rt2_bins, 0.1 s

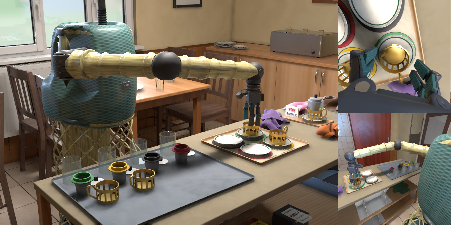R 704 323 80, 0 -1 -100, -71 70 -1, 92. Base. Camera 1636 -1311 669, -63 72 -29, 75 66 -1

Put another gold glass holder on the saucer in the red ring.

0 128 116 133 128 128 126 45 128 128 128
